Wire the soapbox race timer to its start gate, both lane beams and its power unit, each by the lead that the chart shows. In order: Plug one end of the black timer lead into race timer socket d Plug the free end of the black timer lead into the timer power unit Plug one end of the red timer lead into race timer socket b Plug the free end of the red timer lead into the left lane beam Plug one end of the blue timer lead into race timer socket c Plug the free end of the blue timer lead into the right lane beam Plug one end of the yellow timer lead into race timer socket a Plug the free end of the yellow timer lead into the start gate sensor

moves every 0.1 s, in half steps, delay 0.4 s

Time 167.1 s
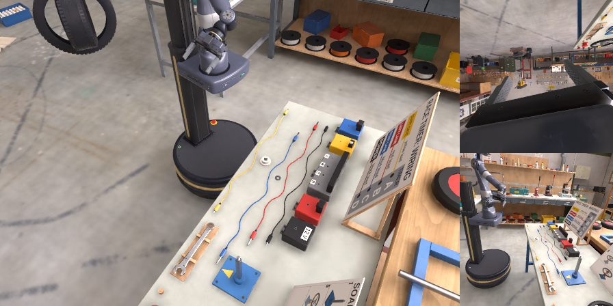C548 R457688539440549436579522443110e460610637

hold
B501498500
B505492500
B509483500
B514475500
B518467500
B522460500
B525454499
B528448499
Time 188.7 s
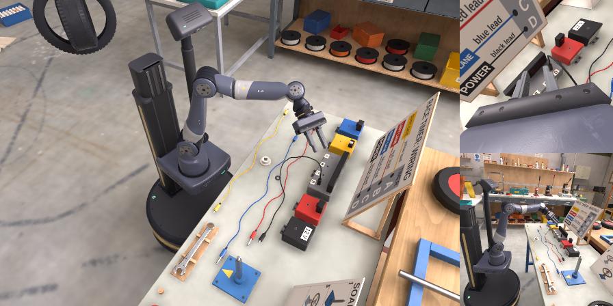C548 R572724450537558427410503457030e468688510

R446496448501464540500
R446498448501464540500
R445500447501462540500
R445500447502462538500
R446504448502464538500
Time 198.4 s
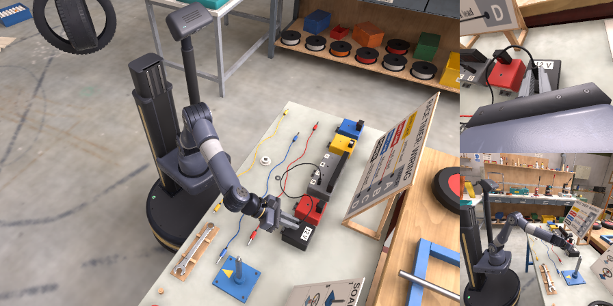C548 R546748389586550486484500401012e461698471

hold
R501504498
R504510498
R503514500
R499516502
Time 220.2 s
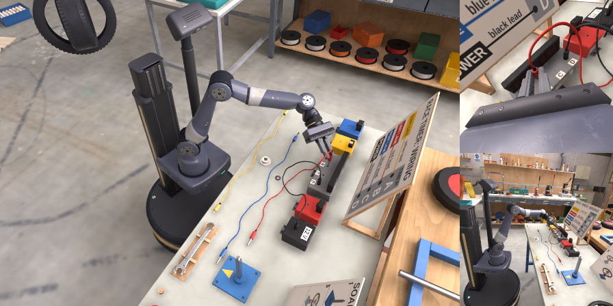C548 R586742455535549421408500460012e483694511

hold
hold
R500514500
R500528500
R500538500
R500538500
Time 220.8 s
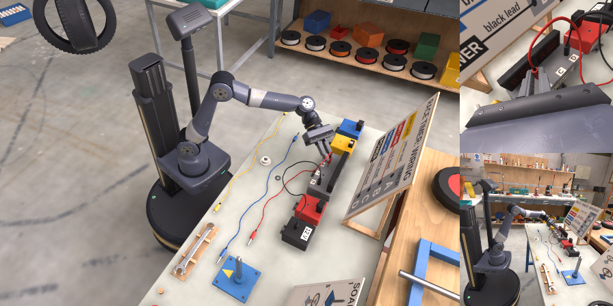C548 R586745456535549420408500460012e483694511

R500534500
hold
hold
R500512500
R500506500
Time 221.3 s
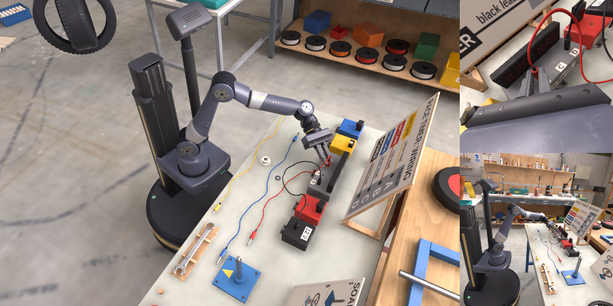C548 R586750456535548420408500460012e485695511

R500500500
R500496500
R500494500
hold
hold
R500494500501498498515
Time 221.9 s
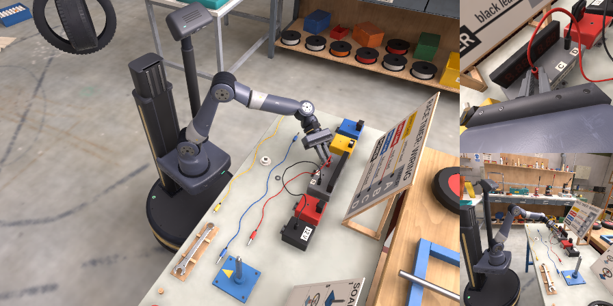C548 R586750456535549420408500460012e485695511

hold
hold
hold
R494494505500500500503
R487484518
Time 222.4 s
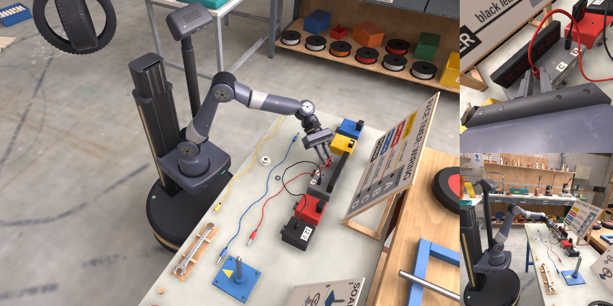C548 R586750456535550421409500459021e485695511

R479468534499496504500
R467450548500488514500
R453440546502478526500
R439438531505470535500
R431446505506466541500
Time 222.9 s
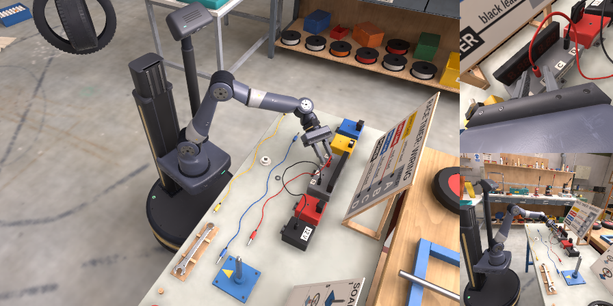C548 R585748459535550421409500459030e483694511

R426456477505464542500
R426468456505464542500
R428478442505464542500
R431486435505464542500
R432490430505464542500
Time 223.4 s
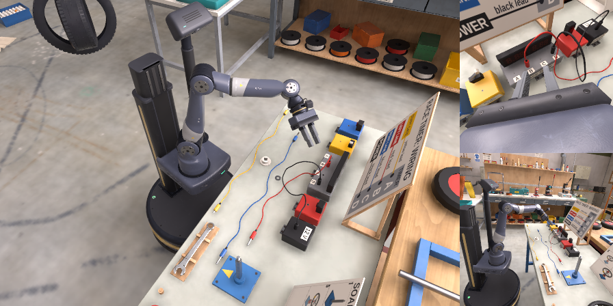C548 R570733465538562432426477437030e466687514

R431494427505464542500
R437500426503464541500
R440502426503464541500
R438504425503462544500
R437506422503462544500
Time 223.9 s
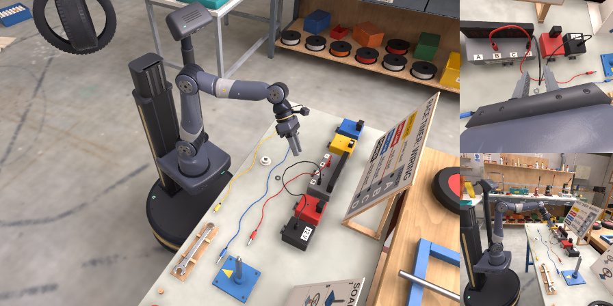C548 R551728449531579447465458417030e454685511

R441510424503464541500
R439514423503464544500
R442516425503464544500
R442522425503464541500
R442528425502462543500
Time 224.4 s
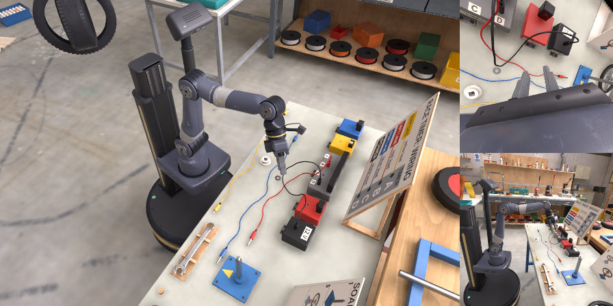C548 R535729428515590458513456411030e458686504

R446532431502464543500
R449540433503464541500
R451550437503464541500
R459556447502466538500
R471554461503474531500
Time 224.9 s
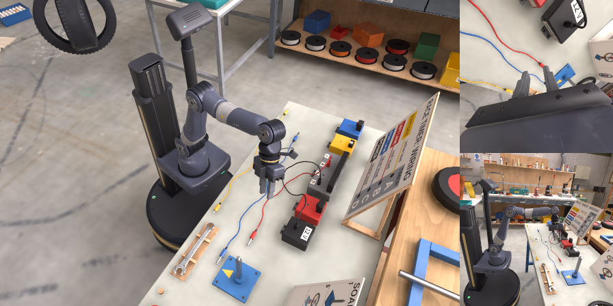C548 R520735408492592462557473422030e465690491

R483540479501486516500
R491528491
R495512497499498502500
R497504500499500502500
hold
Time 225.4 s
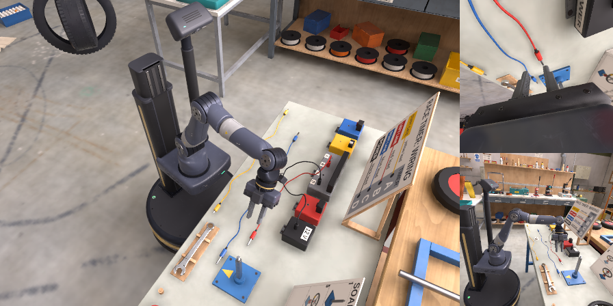C548 R509749393473588460582499442030e470695481

hold
hold
hold
hold
R500500503
hold
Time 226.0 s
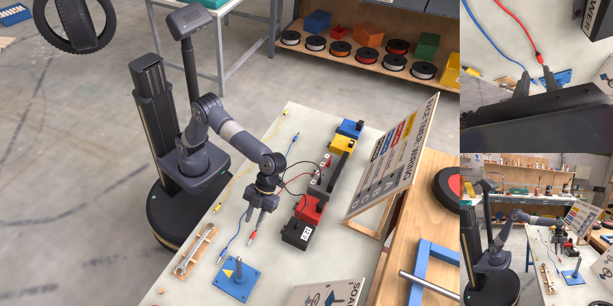C548 R509752392472587460582500443030e470696481

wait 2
R499510494500496500491
R500524486500492500500
R501540481500488500500
R501548481500488500500
R499540487
R498524496
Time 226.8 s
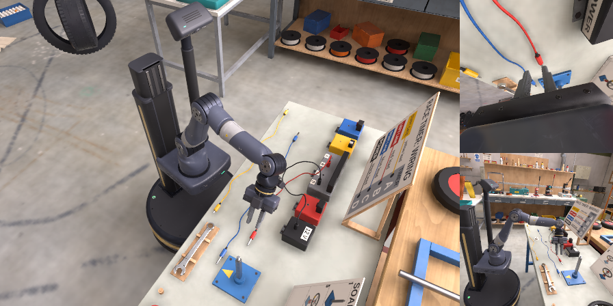C548 R509754392473587459584500445021e470696481

R499514502
R499510502
R500504500500498500500
hold
hold
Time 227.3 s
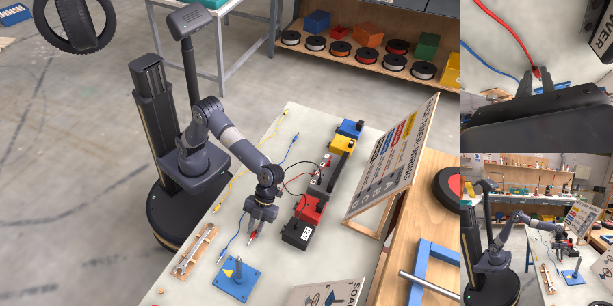C548 R509764388475587457587500450021e471697478

R499504502500500500479
hold
hold
R498504499
R498504499501500498500
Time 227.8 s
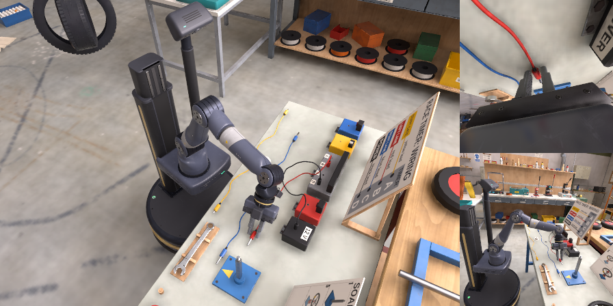C548 R509764389476587457587500451021e471697478

hold
hold
R500488500502500497500
R500470500503498492500
R502442501506494477500
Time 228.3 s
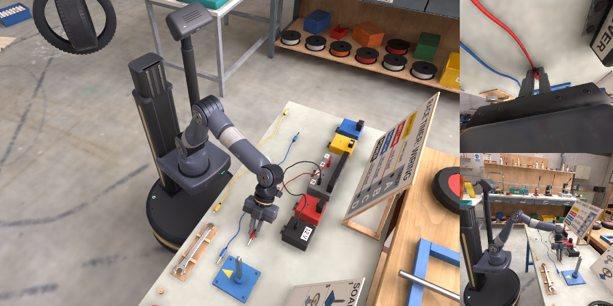C548 R509764389476587457587500451012e471697478

R504424505512492462500
R510414507514492451500
R520414509517494448500
R530418513520496451500
R539422518523498450500
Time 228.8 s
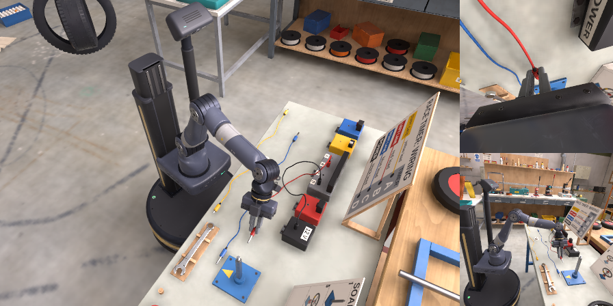C548 R510756389487591460588492453012e468696480

R546434525524500451500
R553442529526504452500
R556454535529506455500
R558466536531510456500
R560476540534512458500
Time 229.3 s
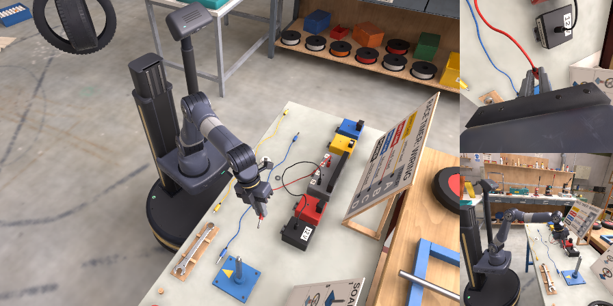C548 R518734392532592477578461452012e460693480

R562480541538514460500
R566486539540518464500
R569490538539520469500
R570492537541522473500
R570496532543526477500
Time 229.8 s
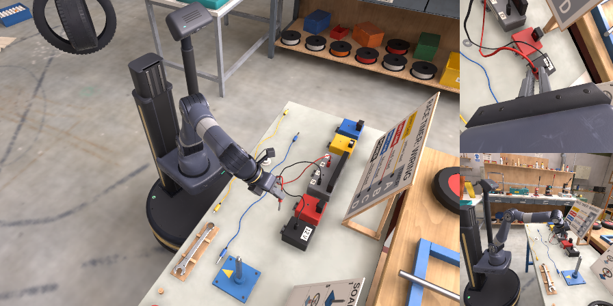C548 R534723402566575497554450432012e459693479

R567512523543526484500
R560532515545526488500
R539556503542526493500
R515570496534522497500
R502560494520514499500
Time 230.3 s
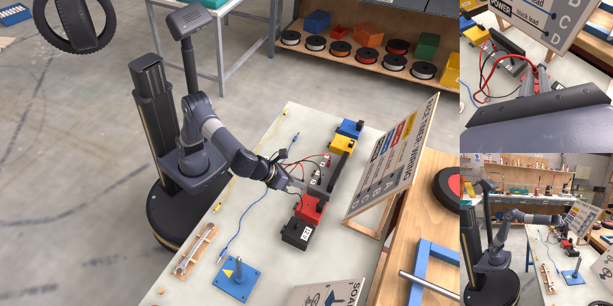C548 R552722411583555506526471408012e461693481

R498542496507506500500
R497526500
R497514500500500500500
R499506502
R499504502
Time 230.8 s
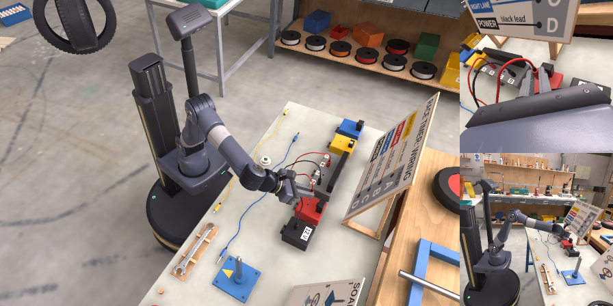C548 R560737412587549506507500400012e464695479

hold
hold
hold
R499504502
R498512503
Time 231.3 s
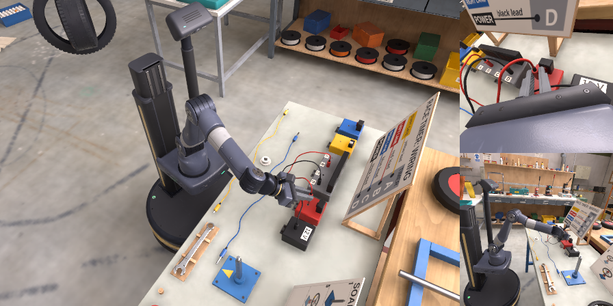C548 R560740412587549506507500400012e464695479

R498516503
R499514502
R497510500
hold
hold
hold
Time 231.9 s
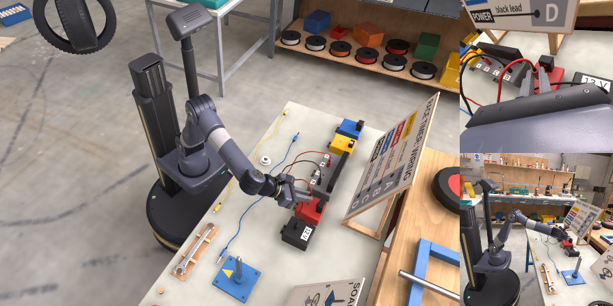C548 R560743412587549506507500400012e464695478

R499512502
R499528502
R500536500
R500538500
R500534500
hold
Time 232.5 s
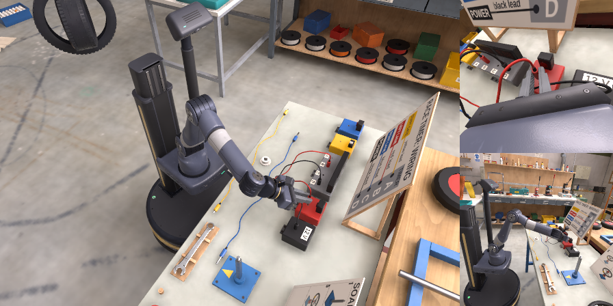C548 R560745412587549506507500400012e465695478

hold
R500510500
R500504500
R500500500
R500494500
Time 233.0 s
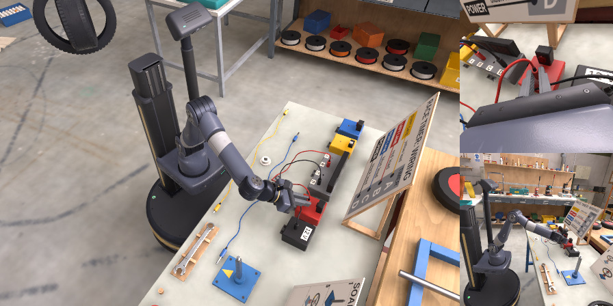C548 R559750412588548506507500400012e465696477

hold
hold
R499494502500500497515
hold
R497496500500500500500
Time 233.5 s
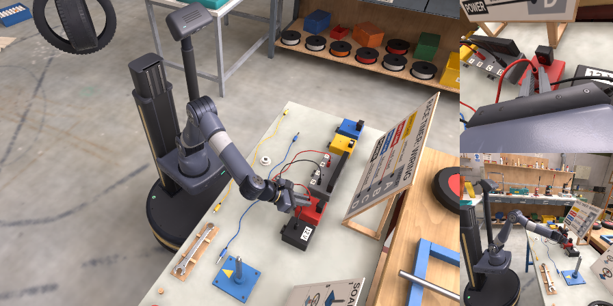C548 R560750412587550506507500400012e465696477

hold
R497498500500500500503
R486490500
R470478498499498502500
R446462497493494510500
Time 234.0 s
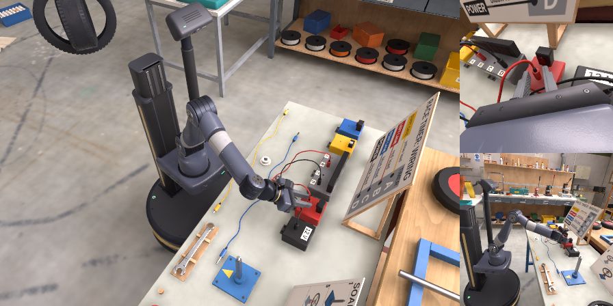C548 R560749412587549506507500400027e465696477

R429450494486488520500
R419446490478482531500
R417450483472476539500
R414454476472474544500
R413462471472474544500
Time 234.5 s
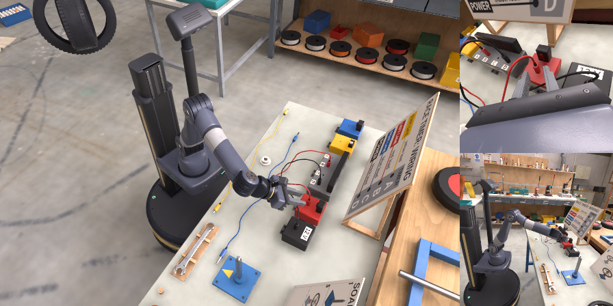C548 R551743411584554507510497401030e462694479

R412470465472474544500
R411478460472474544500
R413488456472474544500
R414496455471474541500
R416504453471474541500
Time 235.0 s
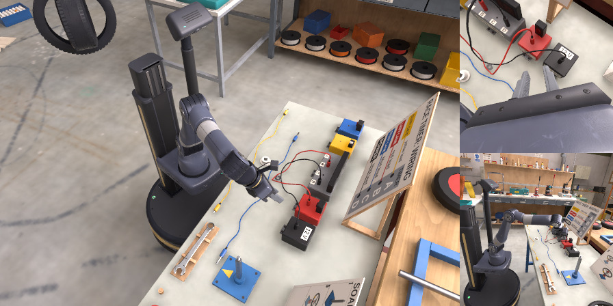C548 R529731405558581505536481409030e459694478

R417510452472474544500
R421520449472474544500
R423530449472474544500
R431544452470474543500
R439554458470474543500
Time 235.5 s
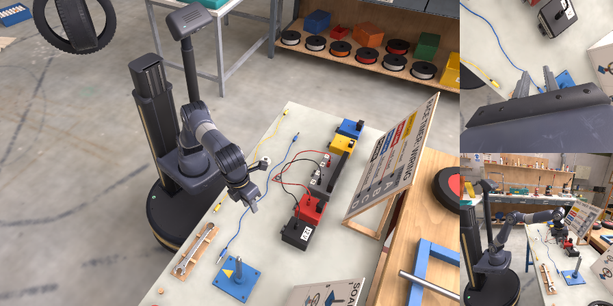C548 R505729392523597491564478427030e460697472

R448566466470474543500
R462570474474476538500
R479558485483484525500
R490540493492492511500
R497522498
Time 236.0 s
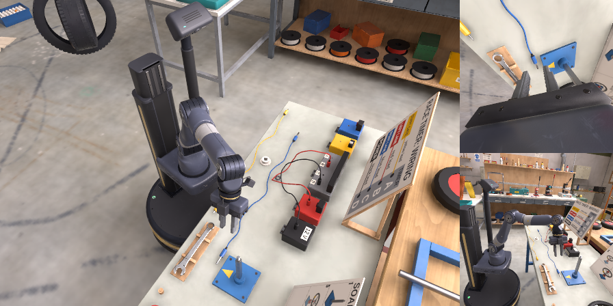C548 R487740379490594466586491449030e459695475

R500512500499500502500
hold
hold
hold
R499510494500504500491
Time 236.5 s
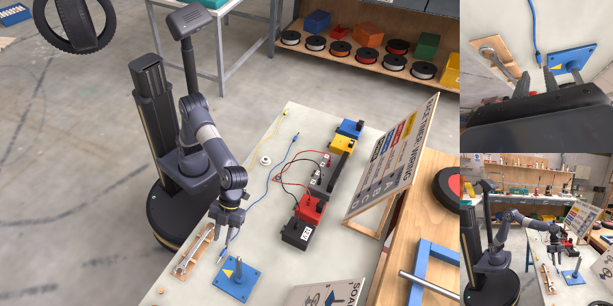C548 R482752376480587455591500459030e458693479

R499524487500508500500
R501542481500512500500
R501548481498514499500
R501540488500510500500
R500524497
R499514502
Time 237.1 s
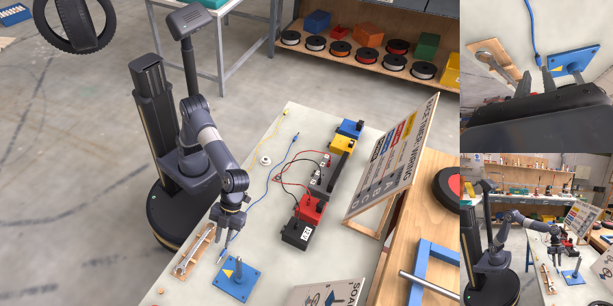C548 R483755375478587456590500456021e459694477

R499510502
hold
hold
R499504502500500500479
hold
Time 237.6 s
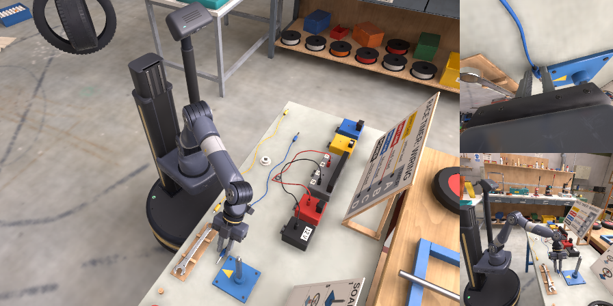C548 R483764372475587457586500450021e462697472

hold
R500504500
hold
hold
R502488501502498497500
R505468503503498492500
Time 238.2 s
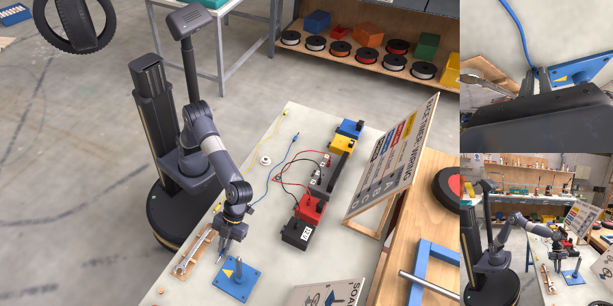C548 R483764372475586457586500450012e461697473

R510438507504496481500
R519418515506494470500
R536408525510492461500
R555410536514492456500
R568422545515494454500
R579432555516496453500
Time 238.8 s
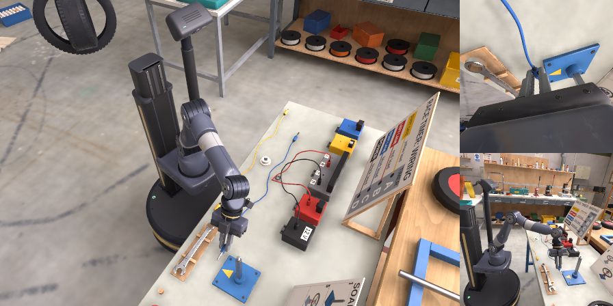C548 R485755373484590459587493451012e460696474

R585444564519500452500
R584454568522502454500
R585464574524504456500
R587470578525506454500
R587476578528508456500
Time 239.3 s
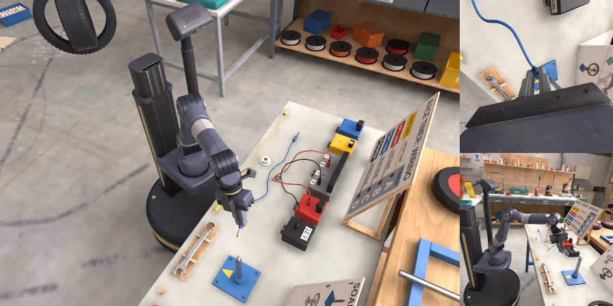C548 R502734385524593471580464453012e456693479

R588480581529510459500
R588484581531512463500
R587486578532516464500
R588490576533518467500
R587492575534518472500
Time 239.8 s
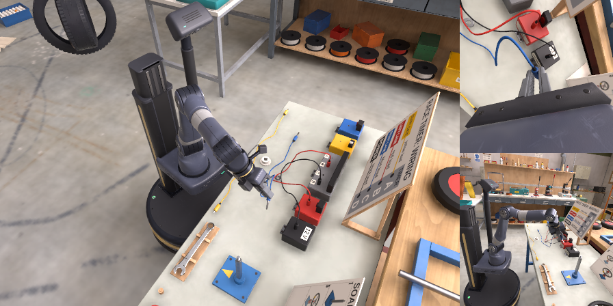C548 R525725405559580489559448438012e454689487

R589494572534518475500
R589494567535520478500
R592496564535522481500
R591502561536524486500
R589516555536524491500
